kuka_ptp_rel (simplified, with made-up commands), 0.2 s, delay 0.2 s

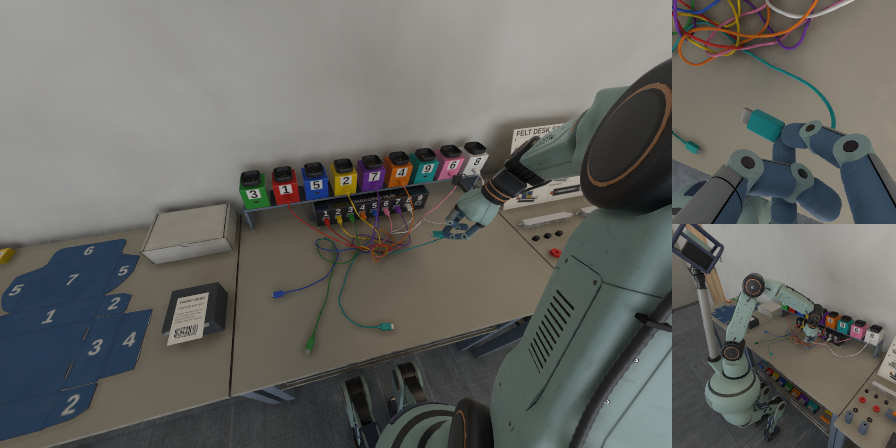R joints 40 14 105 30 62 54, 377 -207 154, 12 32 -94, -32 -88 -34, 12, tips 0 28 102, 7 3 145, -6 3 145. Torso joints 146. Base. Camera 60 191 644, 64 -16 -75, -24 -97 0

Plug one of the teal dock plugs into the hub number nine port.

PTP_REL {A1 -0.94, A2 -0.06, A3 -0.91, A4 -0.06, A5 -5.44, A6 17.36}
GRIP(0.0)
